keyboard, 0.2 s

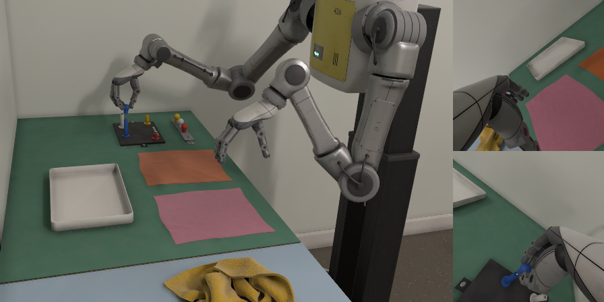R -329 550 1756, 1 100 0, -95 0 -32, 16, tips 16 33 134, 25 64 136, 6 65 136, -11 59 131. L 68 488 1199, 0 100 0, 95 0 31, 104, tips 9 10 133, 25 -112 135, 6 -113 135, -11 -113 131. Base. Camera 1477, 2 37 93, 100 -5 0

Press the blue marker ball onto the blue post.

R> f1 x15
